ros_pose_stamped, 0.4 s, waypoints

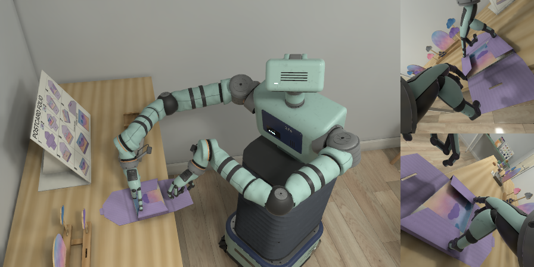R 661 -225 825, -5 -7 -100, 51 86 -8, 70, tips 14 -7 103, 21 115 88, 5 37 62. L 552 -109 846, 3 -2 -100, -99 11 -3, 39, tips 12 -4 96, 13 -75 98, 5 -36 63. Base. Camera 1108 555 1911, -52 -54 -67, -73 68 3
right_pose: {position: {x: 0.6615, y: -0.2252, z: 0.8247}, orientation: {x: -0.263, y: -0.964, z: 0.040, w: 0.013}}
right_gripper: {position: 0.0700}
right_thumb: {thumb_x: 0.0139, thumb_y: -0.0068, thumb_z: 0.1027}
right_index: {index_x: 0.0205, index_y: 0.1146, index_z: 0.0882}
right_middle: {middle_x: 0.0051, middle_y: 0.0370, middle_z: 0.0622}
left_pose: {position: {x: 0.5518, y: -0.1092, z: 0.8459}, orientation: {x: -0.666, y: 0.745, z: -0.017, w: 0.002}}
left_gripper: {position: 0.0386}
left_thumb: {thumb_x: 0.0125, thumb_y: -0.0043, thumb_z: 0.0963}
left_index: {index_x: 0.0126, index_y: -0.0745, index_z: 0.0976}
left_middle: {middle_x: 0.0052, middle_y: -0.0364, middle_z: 0.0629}
base: {forward: 0.0000, left: 0.0000, turn_left: 0.000}

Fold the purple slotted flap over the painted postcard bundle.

right_pose: {position: {x: 0.6616, y: -0.2258, z: 0.8218}, orientation: {x: -0.263, y: -0.964, z: 0.035, w: 0.012}}
right_gripper: {position: 0.0692}
right_thumb: {thumb_x: 0.0134, thumb_y: -0.0055, thumb_z: 0.1023}
right_index: {index_x: 0.0216, index_y: 0.1165, index_z: 0.0852}
right_middle: {middle_x: 0.0051, middle_y: 0.0370, middle_z: 0.0621}
left_pose: {position: {x: 0.4824, y: -0.0732, z: 0.8250}, orientation: {x: -0.582, y: 0.806, z: -0.089, w: 0.062}}
left_thumb: {thumb_x: 0.0126, thumb_y: -0.0037, thumb_z: 0.0963}
left_middle: {middle_x: 0.0052, middle_y: -0.0371, middle_z: 0.0621}
